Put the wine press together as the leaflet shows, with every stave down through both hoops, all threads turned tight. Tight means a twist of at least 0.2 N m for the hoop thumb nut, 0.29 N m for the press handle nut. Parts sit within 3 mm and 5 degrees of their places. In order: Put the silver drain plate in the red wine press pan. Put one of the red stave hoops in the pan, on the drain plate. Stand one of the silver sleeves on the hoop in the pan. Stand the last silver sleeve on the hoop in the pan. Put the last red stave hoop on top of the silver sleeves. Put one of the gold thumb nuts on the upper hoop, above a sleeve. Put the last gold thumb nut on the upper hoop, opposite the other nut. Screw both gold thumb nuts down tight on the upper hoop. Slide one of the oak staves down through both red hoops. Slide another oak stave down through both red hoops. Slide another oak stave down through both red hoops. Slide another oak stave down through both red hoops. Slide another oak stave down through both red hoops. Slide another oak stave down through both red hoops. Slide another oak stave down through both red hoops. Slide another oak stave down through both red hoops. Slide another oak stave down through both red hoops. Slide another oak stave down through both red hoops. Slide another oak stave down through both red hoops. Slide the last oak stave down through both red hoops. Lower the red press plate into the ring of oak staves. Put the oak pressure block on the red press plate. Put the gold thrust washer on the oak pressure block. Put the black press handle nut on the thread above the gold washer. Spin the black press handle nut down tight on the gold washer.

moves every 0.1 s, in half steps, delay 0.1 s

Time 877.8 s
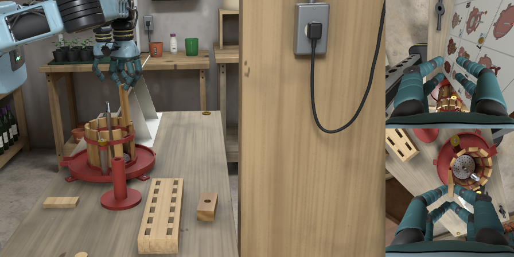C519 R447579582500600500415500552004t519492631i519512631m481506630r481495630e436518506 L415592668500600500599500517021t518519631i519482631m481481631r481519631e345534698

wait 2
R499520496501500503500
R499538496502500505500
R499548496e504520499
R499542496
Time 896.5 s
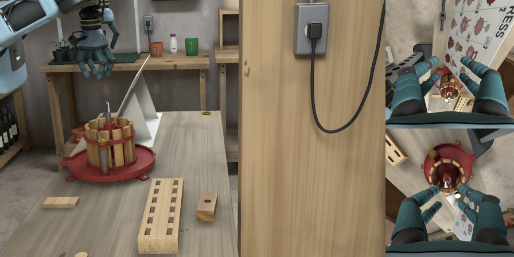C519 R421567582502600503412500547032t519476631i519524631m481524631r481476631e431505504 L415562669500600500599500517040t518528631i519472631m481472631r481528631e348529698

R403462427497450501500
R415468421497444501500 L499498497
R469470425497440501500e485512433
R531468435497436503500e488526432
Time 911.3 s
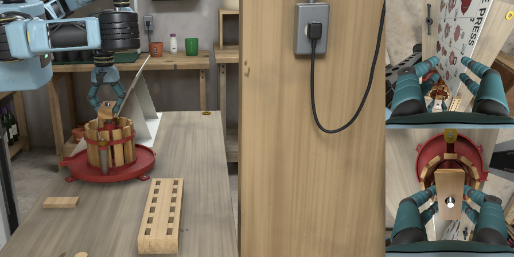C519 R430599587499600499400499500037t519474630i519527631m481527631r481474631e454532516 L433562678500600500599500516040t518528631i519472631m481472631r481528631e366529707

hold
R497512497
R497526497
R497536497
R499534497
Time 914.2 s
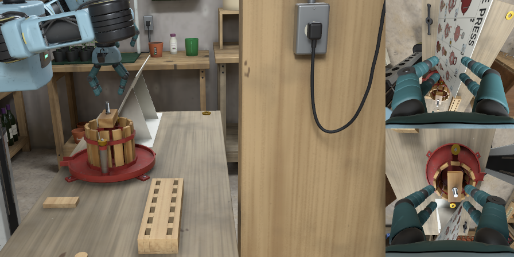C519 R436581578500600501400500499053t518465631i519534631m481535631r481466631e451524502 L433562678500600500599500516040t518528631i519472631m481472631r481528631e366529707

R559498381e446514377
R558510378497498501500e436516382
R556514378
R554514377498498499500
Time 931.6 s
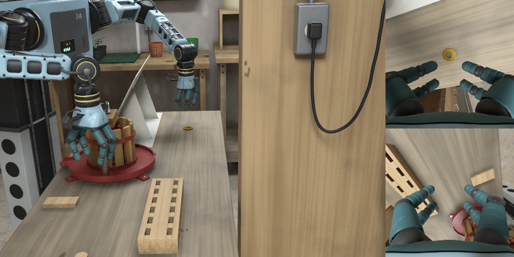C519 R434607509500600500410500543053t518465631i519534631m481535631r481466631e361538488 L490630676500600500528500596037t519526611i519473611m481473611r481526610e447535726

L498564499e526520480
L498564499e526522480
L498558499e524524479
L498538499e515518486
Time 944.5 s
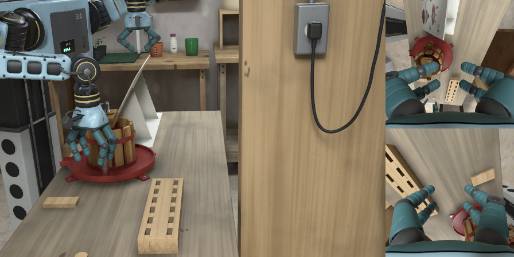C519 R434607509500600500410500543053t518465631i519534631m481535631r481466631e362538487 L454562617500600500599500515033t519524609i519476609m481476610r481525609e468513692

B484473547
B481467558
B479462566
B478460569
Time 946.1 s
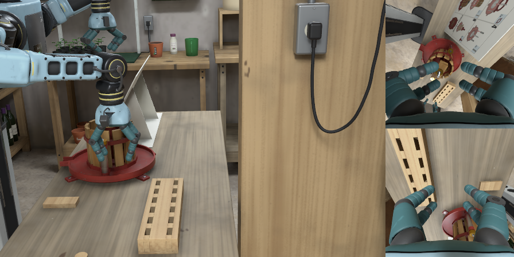C519 R447607511500600500400500506053t518465631i519534631m481535631r481466631e388538465 L425562619501600500586499551033t519524609i519476609m481476610r481525609e412513694

Lt500520518i500479519m500479519r500521519
Lt500533520i500466520m500466520r500534520
Lt500532514i500469515m500469515r500531515
Li500475505m500475505r500525505
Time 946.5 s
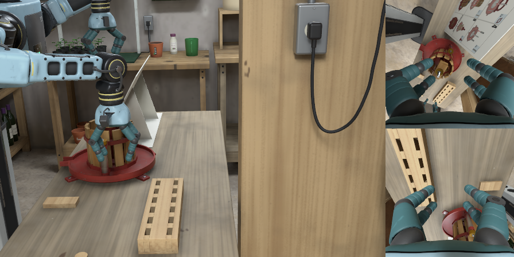C519 R448607511500600500400500506053t518465631i519534631m481535631r481466631e388538465 L425562619500600500586500551081t519550629i519452629m481452629r481548629e412513694

Lt500511500i500487501r500513501
hold
hold
L499496532500478500500t500492500i500509500m500509500r500491500
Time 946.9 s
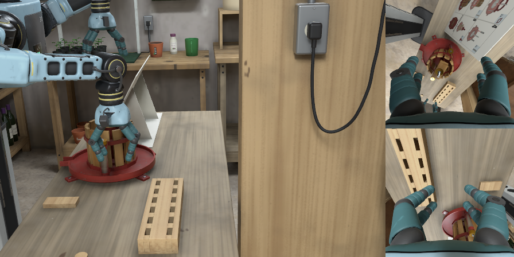C519 R447607511500600500400500506053t518465631i519534631m481535631r481466631e388538465 L425562619500600500586499551112t519566631i519434631m481434631r481566631e412513694

L503496563500452500500t500488500i500512500m500513500r500488500
L511506595500430500500t500489500m500512500
L516520612500418500500t500490499i500510499m500511499r500490499
L519530619500410500500t500489500i500511500m500511500r500489500
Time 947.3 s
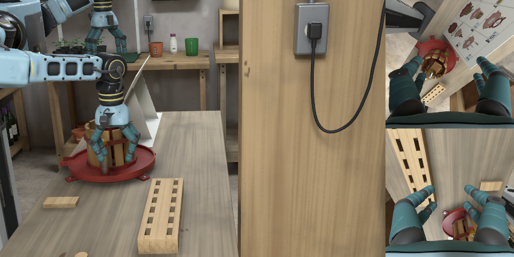C519 R447607511500600500400500506053t518465631i519534631m481535631r481466631e388538465 L426562630500600500568500573093t519554631i519445631m481446631r481555631e401517705

L521536620500404500500t500489500i500511500m500512500r500489500
L520536617502398501500t500488500i500512500m500513500r500488500
L516538616502394501500t500489500i500511500m500512500r500489500
L509538613503392499500t500489500i500511500m500512500r500489500
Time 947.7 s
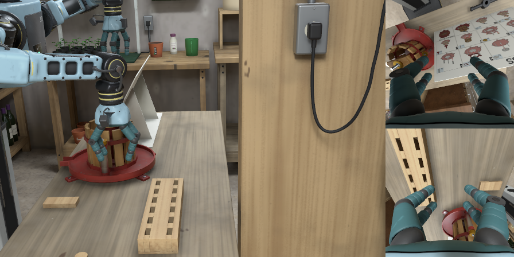C519 R447607511500600500400500506053t518465631i519534631m481535631r481466631e388538465 L430568651500600499515501599067t519541631i519457631m481459631r481543631e385526715

L500536608503390499500t500490500i500512500m500510500r500488500
L492536601502390501500t500495500i500505500m500505500r500495500
L484536594502390501500t500496500i500505500m500504500r500495500
L477536589502390501500t500497499i500503499m500504499r500497499
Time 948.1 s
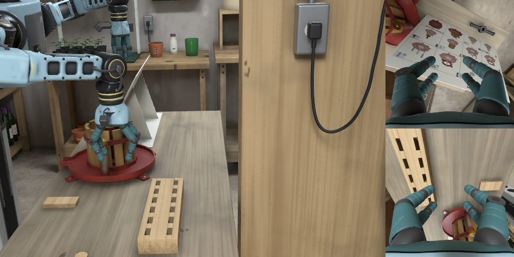C519 R447607512500600500400500506053t518465631i519534631m481535631r481466631e388538465 L431575670500600499450501587047t519531631i519468631m481469631r481533631e370533718

L470536585502390501500t500494498i500509498m500509498r500491498
Re501500503 L464536583502390501500t500498500i500503500m500503500r500497500e421532495
L459536579502390501500t500501500i500501500m500499500r500499500
L454540575503390499500t500503501i500498501m500497501
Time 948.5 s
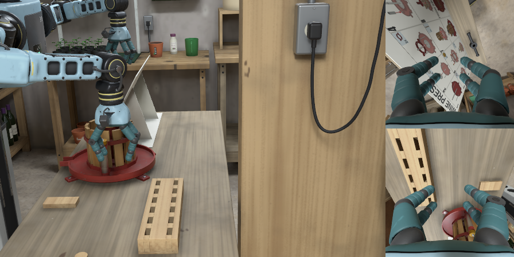C519 R448607511500600500400500506053t518465631i519534631m481535631r481466631e388538465 L426582685500600499407500536037t519527630i519473630m481474630r481527630e355538718

L451546574502390501500
L447556566502392501500e423524477
L444568557500392500500e423520473
L443584541502392501500e432518472
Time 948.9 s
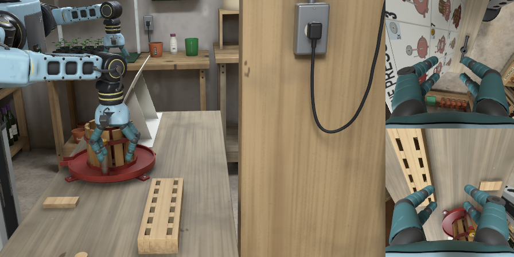C519 R447607512500600500400500506053t518465631i519534631m481535631r481466631e388538465 L417590698500600499405500469042t519529631i519471631m481471631r481528631e341542714

L444598527502392501500e438514472
L448606509502396501500e449508476
L451610493501400498500e461508478
L454614486501404498500e470506483
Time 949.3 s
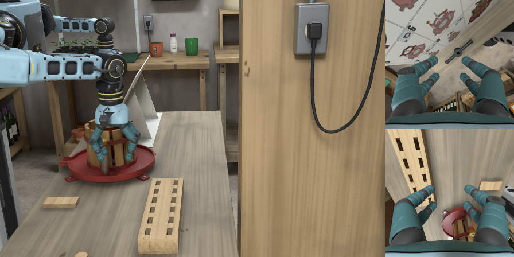C519 R447607512500600500400500506053t518465631i519534631m481535631r481466631e388538465 L408608703500600500444500417042t519529631i519471631m481471631r481529631e332544710

L457614483501408498500e488502492
L469604487500426500500e512486508
L480588491500448500500e531472521
L489556496500472500500
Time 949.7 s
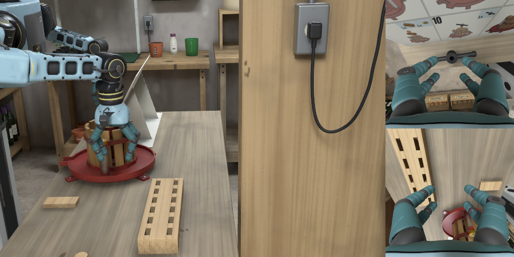C519 R447607511500600500400500506053t518465631i519534631m481535631r481466631e388538465 L401628700500600500494500400042t519529631i519471631m481471631r481529631e333543710

L494526498
L498506499501498498500
hold
hold
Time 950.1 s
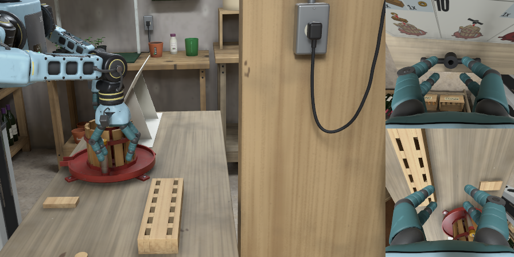C519 R448607512500600500400500506053t518465631i519534631m481535631r481466631e388538465 L401634700500600500502500400042t519529631i519471631m481471631r481529631e335541711

L497520497500498500500e518494509
L497542497e536490517
L497554497e551486522
L499552497e552488521
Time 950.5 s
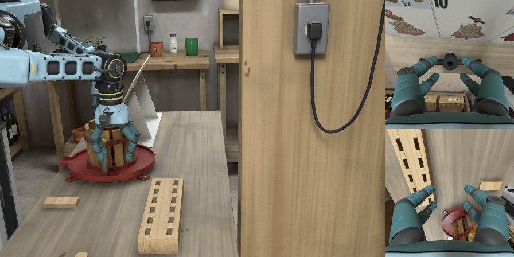C519 R447607511500600500400500506053t518465631i519534631m481535631r481466631e388538465 L400638700500600500503500400042t519529631i519471631m481471631r481529631e340540714

L499534497e533490514
Le517496506
hold
Lt500495500i500505500m500505500r500496500
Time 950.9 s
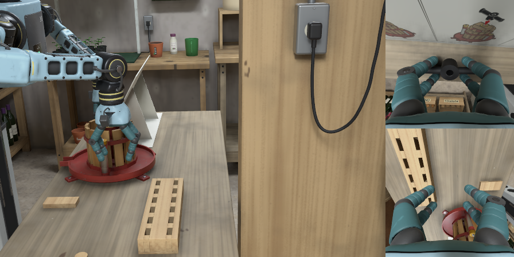C519 R448607512500600500400500506053t518465631i519534631m481535631r481466631e388538465 L400644699500600500503500400042t519529631i519471631m481471631r481529631e345539715

hold
Lt500495500i500505500m500505500r500496500
Lt500495500i500505500m500505500r500496500
Lt500495500i500505500m500505500r500496500
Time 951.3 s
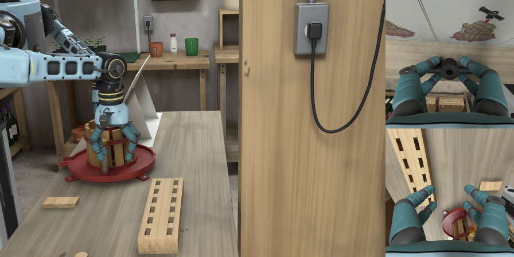C519 R448607512500600500400500506053t518465631i519534631m481535631r481466631e388538465 L400644699500600500503500400032t519524631i519476631m481476631r481525631e345539715

Lt500495500i500505500m500505500r500496500
Lt500495500i500505500m500505500r500496500
Lt500495500i500505500m500505500r500496500
Lt500495500i500505500m500505500r500496500
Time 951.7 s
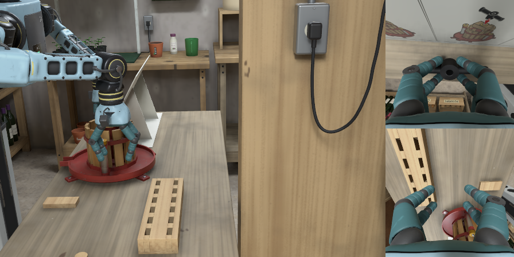C519 R447607512500600500400500506053t518465631i519534631m481535631r481466631e388538465 L400644699500600500503500400021t519518631i519481631m481482631r481521631e345539715

Lt500495500i500505500m500505500r500496500
Lt500495500i500505500m500505500r500496500
Lt500499500i500505500m500499500r500496500
Lt500501500i500506500m500499500r500501501
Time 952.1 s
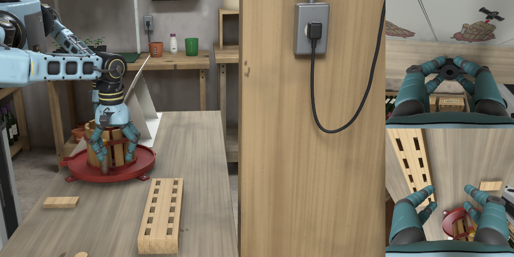C519 R448607512500600500400500506053t518465631i519534631m481535631r481466631e388538465 L400644699500600500503500400011t519513631i519486631m481485631r481516631e345539715

Li500506500
Li500507499r500502500
Li500508499
Lt500497499i500506498m500505499r500494499
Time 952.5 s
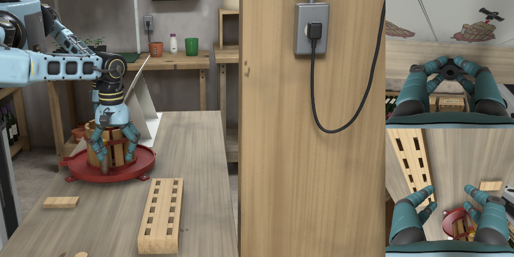C519 R448607512500600500400500506053t518465631i519534631m481535631r481466631e388538465 L400644700500600500503500400009t519515631i519489632m481484631r481518631e345539715

Lt500492497i500510495m500511496r500487496
Lt500488495i500516491m500518492r500480492
Lt500492497i500512494m500511495r500485494
hold
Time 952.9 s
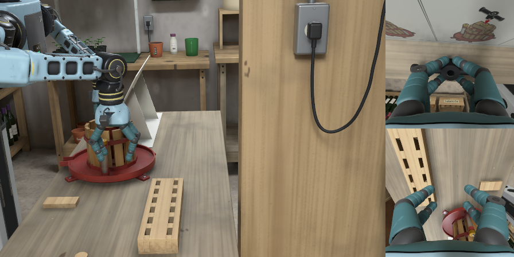C519 R448607512500600500400500506053t518465631i519534631m481535631r481466631e388538465 L400644699500600500503500400003t519511630i519492631m481488630r481515631e345539715

hold
Lt499495498i500512494
hold
L499498497
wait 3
L499480497e488492498
L499460497e479486495
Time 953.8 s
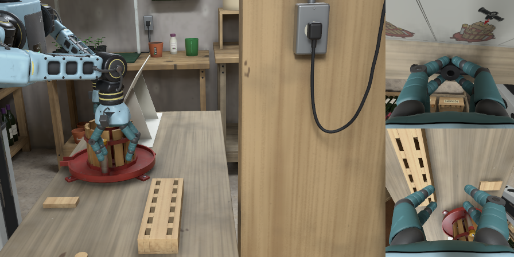C519 R448607512500600500400500506053t518465631i519534631m481535631r481466631e388538465 L400643699500600500503500400003t519511630i519492631m481488630r481515631e345539715

L504434501499506497500e467478491
L510414501498514499500e460482486
L520396505500522500500t499494498i500514494m500511496r500485494e459490485
L525384507500526500500t499493497i500515492m500513495r500483493
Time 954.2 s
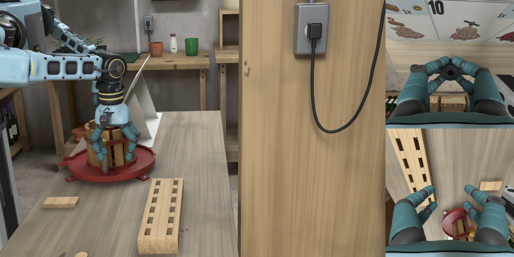C519 R447607512500600500400500506053t518465631i519534631m481535631r481466631e388538465 L402629700501600500496500400003t519511630i519492631m481488630r481515631e337535713

L529378508500526500500t499491497i500517492m500515494r500482492
L530376506500528500500i500517491
L532378507500528500500
L532378507500530500500e509508505
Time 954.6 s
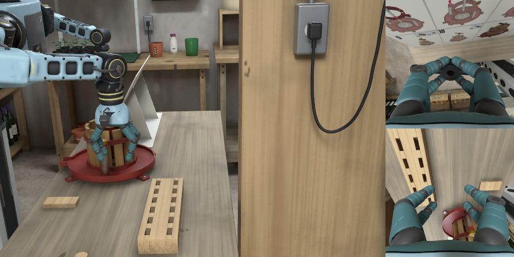C519 R448607512500600500400500506053t518465631i519534631m481535631r481466631e388538465 L408608701501600500479500402002t519510630i519492631m481488630r481515631e334534711

L532376507499530502500e519510511
L533376503499532502500e528510516
L534380487500532500500e546504520
L538390465500534500500e562502524
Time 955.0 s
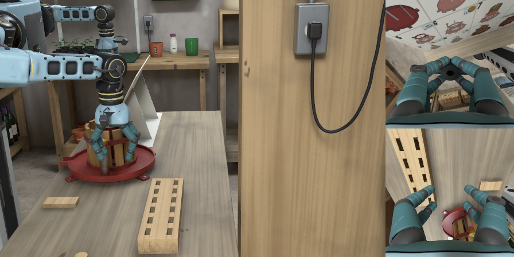C519 R448607512500600500400500506053t518465631i519534631m481535631r481466631e388538465 L414586701501600499461500408002t519510630i519492631m481488630r481515631e338536713

L544412435502536501500
L548438411502538501500
L549466392500538500500
L546484382498538499500
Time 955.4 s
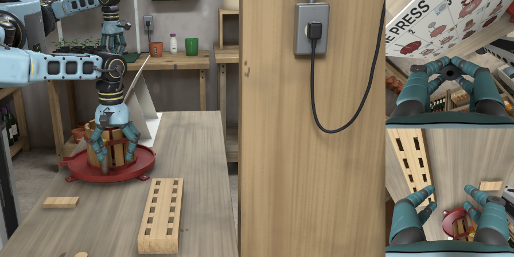C519 R448607512500600500400500506053t518465631i519534631m481535631r481466631e388538465 L422574688500600501441501419002t519510630i519492631m481488630r481515631e353535718

L541494379498540499500
L537496377498540499500
L533498376498540499500
L527500374498540499500e626482474
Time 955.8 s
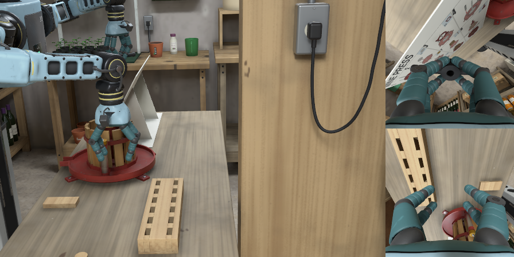C519 R448607512500600500400500506053t518465631i519534631m481535631r481466631e388538465 L429573666500600500424500436002t519510630i519492631m481488630r481515631e375533718

L520500371498538499500
L514500371498538499500
L507500371498536499500
L503502372498536499500
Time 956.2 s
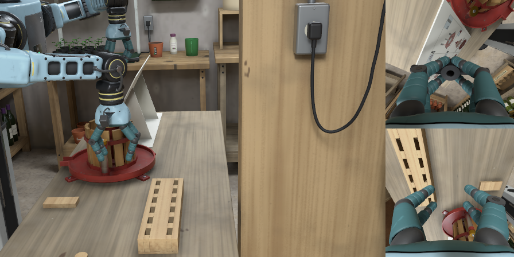C519 R448607511500600500400500506053t518465631i519534631m481535631r481466631e388538465 L433574644500600501411500455002t519510630i519492631m481488630r481515631e397530710

L499502370498534499500
L495502371498532499500e603486411
L492502372498530499500e593484404
L490502373498530499500e583486396
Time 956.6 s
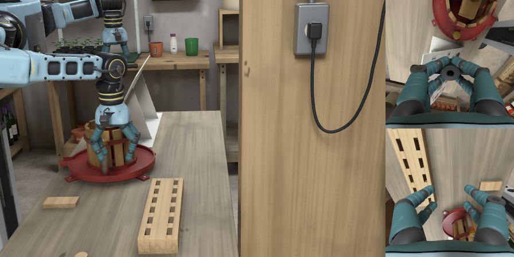C519 R448607511500600500400500506053t518465631i519534631m481535631r481466631e388538465 L432574621500600501403500474002t519510630i519492631m481488630r481515631e416527695

L488504373498530499500e574488386
L488506373498528499500
L489518375498526499500
L490530384496526499500
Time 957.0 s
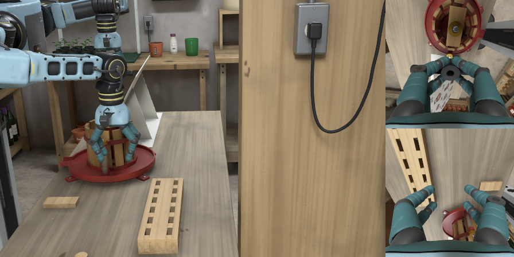C519 R448607511500600500400500506053t518465631i519534631m481535631r481466631e388538465 L431576598500600501400500492002t519510630i519492631m481488630r481515631e428526674

L491548416496520499500
L491556452496516499500
L494544481
Li501516492
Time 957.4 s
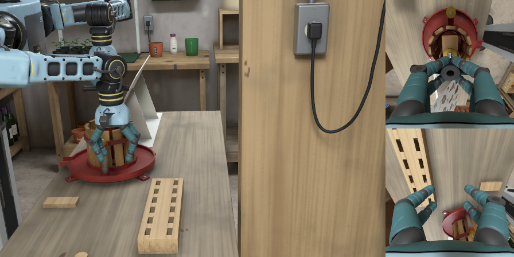C519 R448607511500600500400500506053t518465631i519534631m481535631r481466631e388538465 L430585586500600500400500502002t519510630i519492631m481488630r481515631e432530663

hold
hold
hold
hold
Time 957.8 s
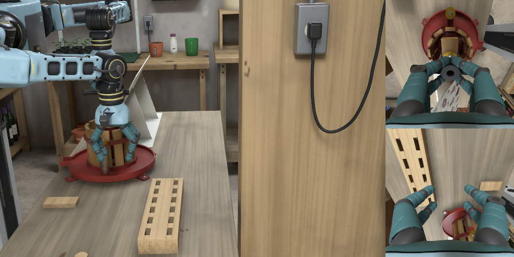C519 R448607511500600500400500506053t518465631i519534631m481535631r481466631e388538465 L430586586500600500400500503002t519510630i519492631m481488630r481515631e432530663

hold
L498498506
hold
hold
hold
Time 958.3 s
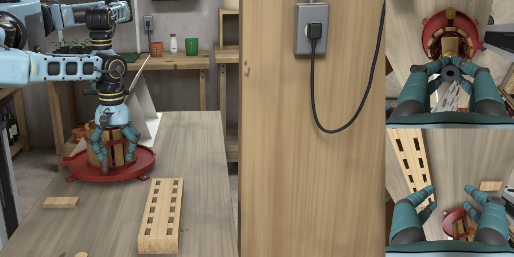C519 R448607511500600500400500506053t518465631i519534631m481535631r481466631e388538465 L430586586500600500400500503002t519510630i519492631m481488630r481515631e432530663

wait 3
L497506501
L497516501
L497520501
L497518503
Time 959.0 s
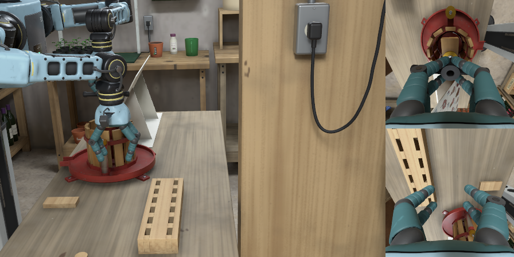C519 R448607511500600500400500506053t518465631i519534631m481535631r481466631e388538465 L430588586500600500400500503002t519510630i519492631m481488630r481515631e432532663

L497514501
L497512503
L497508501
hold
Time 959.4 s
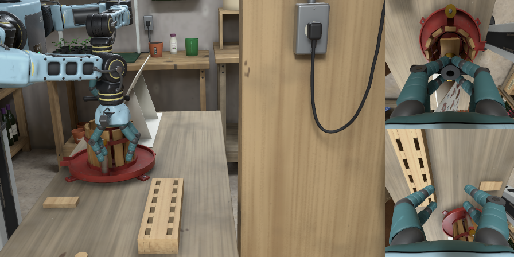C519 R448607511500600500400500506053t518465631i519534631m481535631r481466631e388538465 L430591586500600500400500503002t519510630i519492631m481488630r481515631e432533663

hold
Lt499492496i501515492m501515493r501482491
hold
L497500503
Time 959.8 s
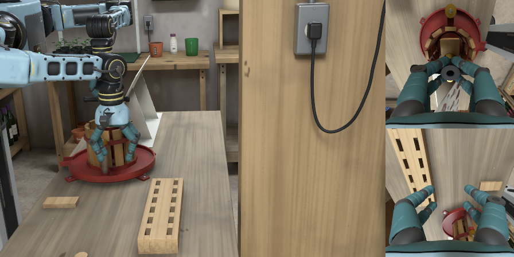C519 R448607511500600500400500506053t518465631i519534631m481535631r481466631e388538465 L430591586500600500400500503002t519510630i519492631m481488630r481514630e432533663

L497506503
L497516503501500498500
L499520502
L497520501
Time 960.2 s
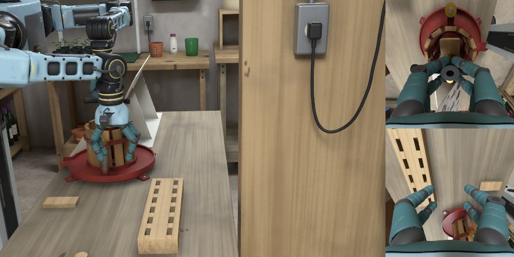C519 R448607511500600500400500506053t518465631i519534631m481535631r481466631e388538465 L430594586501600500400501503002t519510630i519492631m481488630r481514630e432534663

L499512502
hold
L499500504
hold
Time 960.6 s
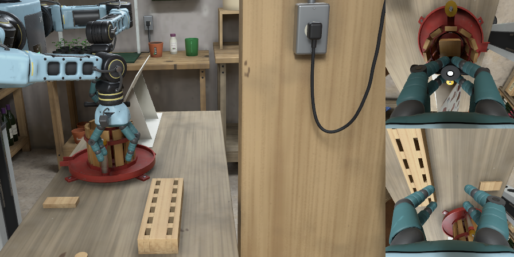C519 R447607511500600500400500506053t518465631i519534631m481535631r481466631e388538465 L430595586501600500400501503002t519510630i519492631m481489630r481514630e432535663

hold
L499500504500546500500e500496500
L499500504500592500500
L497500503500624500500
L499500504502632501500e500498500
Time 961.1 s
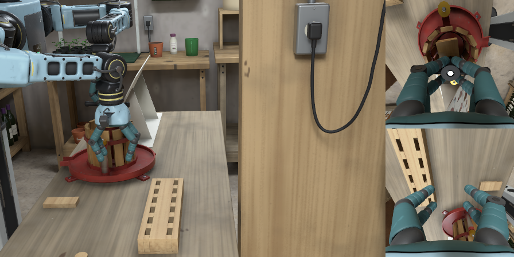C519 R447607511500600500400500506053t518465631i519534631m481535631r481466631e388538465 L430596586501600500406501535002t519510630i519492631m481489630r481514630e432534663

L499500504503634499500
L499500504503634499500
L501500504501636498500e500496500
L501500504500636500500
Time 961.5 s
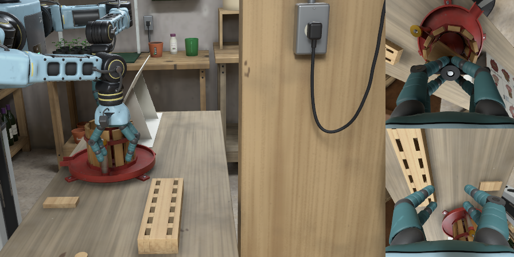C519 R447607511500600500400500506053t518465631i519534631m481535631r481466631e388538465 L429596586501600500462500592002t519510630i519492631m481489630r481514630e432534663

L501500504502634501500
L501500503503634499500t499493497i501516492m501514493r501483492
L503500503501634498500e500496494
L503500503501634498500
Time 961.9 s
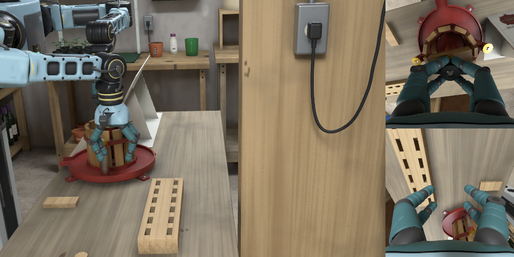C519 R447607511500600500400500506053t518465631i519534631m481535631r481466631e388538465 L429596586500600500542500591002t519510629i519492631m481489630r481514630e432534663

L503500503501634498500t499492497i500518492r500484494
L504500501501634498500
L502500501501634498500e500494500
L502500501501634498500
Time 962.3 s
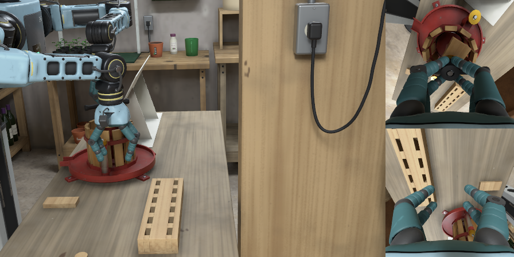C519 R447607511500600500400500506053t518465631i519534631m481535631r481466631e388538465 L429596587500600500595500531002t519509629i519491631m481488630r481513630e432534663

L502500501501636498500
L502500501501636498500
L502500501501634498500e501500498
L500500500501626498500
